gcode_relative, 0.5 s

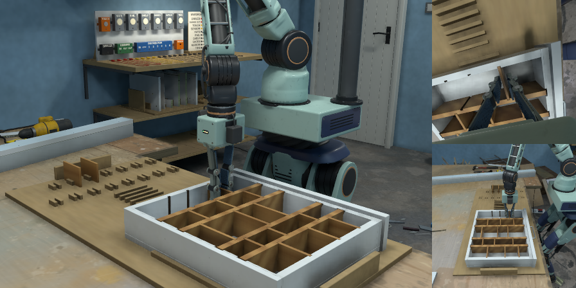R 394 99 847, 0 0 -100, -100 2 0, 18. Base. Camera 1201 867 1268, -69 -67 -26, -70 72 1

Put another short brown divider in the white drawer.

G91 G1 X0.0 Y-1.3 Z20.8 A0.0 B0.0 C0.0 S24.0
